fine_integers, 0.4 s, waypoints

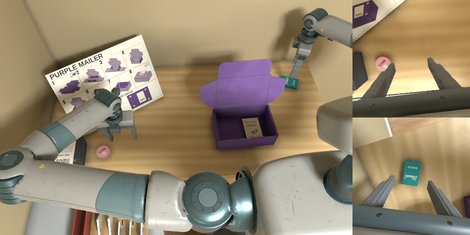R 761 -273 107, 0 0 -100, -90 44 0, 82. L 474 492 108, 10 -1 -99, 0 -100 1, 81. Base. Camera -111 297 1081, 56 -2 -83, -8 -100 -3
76138,-27315,10658,16664,-26607,39,8217,47446,49224,10779,31310,72,1592,8148,0,0,0

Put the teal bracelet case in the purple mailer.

76130,-27300,10663,16664,-26605,36,8217,46598,59343,10639,31362,66,1861,8148,-1,-6,0
